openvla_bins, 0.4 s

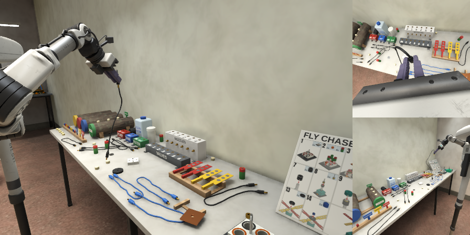R -247 -157 939, 37 54 76, 87 7 -48, 13. Base. Camera 504, -4 -97 -22

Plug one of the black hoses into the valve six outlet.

128 128 128 128 128 128 1 128 128 128
